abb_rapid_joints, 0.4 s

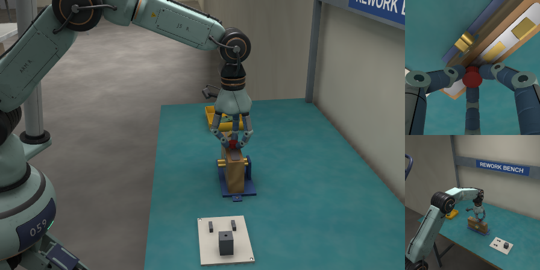R joints -23 30 74 -5 66 -11, 523 216 124, 1 -1 -100, 82 58 0, 20, tips 0 -18 146, 16 9 145, -15 9 146. Torso joints 174. Base. Camera 747 -661 577, -30 85 -43, 95 32 -3
MoveAbsJ [-22.7,29.8,74.3,-5.1,65.7,-10.8], vmax, fine, tool0;
g_MoveTo 20.2;
Set_thumb [0.0,-18.4,145.5];
Set_index [15.6,8.9,145.4];
Set_middle [-15.4,9.1,145.5];
Set_torso [174.1];
Set_base [0.0,0.0,0.0];

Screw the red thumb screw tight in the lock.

MoveAbsJ [-22.6,29.6,74.5,-4.7,65.4,40.2], vmax, fine, tool0;
g_MoveTo 5.7;
Set_thumb [0.0,-6.7,140.4];
Set_index [-1.1,0.5,136.4];
Set_middle [0.1,-0.2,136.6];
Set_base [0.1,0.0,0.0];
